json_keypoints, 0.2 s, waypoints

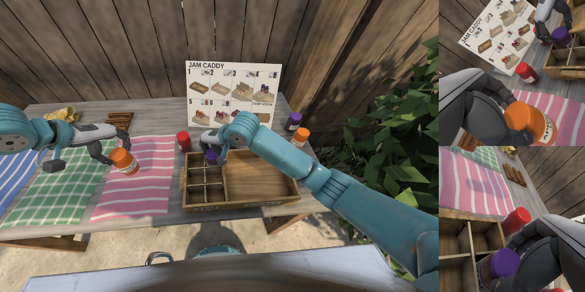R 463 -4 908, 0 0 -100, 72 69 0, 43, tips 15 14 124, 21 72 125, 4 72 125. L 421 274 1003, 0 0 -100, -82 57 0, 43, tips 16 -15 124, 20 -74 125, 5 -73 126. Base. Camera 129 -6 1395, 60 -5 -80, -8 -100 0
{"right": {"points": [462.9, -4.3, 1027.9, 439.8, -26.1, 908.0, 485.3, 17.8, 907.9], "thumb": [14.8, 14.0, 124.4], "index": [20.9, 72.0, 125.3], "middle": [3.9, 72.4, 124.9]}, "left": {"points": [420.4, 274.1, 1122.9, 394.6, 292.4, 1002.9, 446.4, 256.3, 1002.9], "thumb": [15.8, -15.4, 124.4], "index": [20.3, -73.7, 125.2], "middle": [5.2, -73.3, 125.5]}, "base": [0.0, 0.0, 0.000]}

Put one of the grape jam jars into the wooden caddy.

{"right": {"points": [462.8, -4.3, 1019.9, 445.2, -20.9, 899.9, 479.9, 12.6, 899.9], "thumb": [17.9, 49.4, 115.3], "index": [20.0, 48.7, 118.3], "middle": [4.5, 60.0, 121.1]}, "left": {"points": [420.1, 273.9, 1124.0, 400.5, 288.0, 1004.0, 440.1, 260.4, 1004.0], "thumb": [19.2, -51.4, 113.4], "index": [20.3, -50.0, 117.7], "middle": [5.6, -60.4, 121.5]}, "base": [0.0, 0.1, 0.000]}
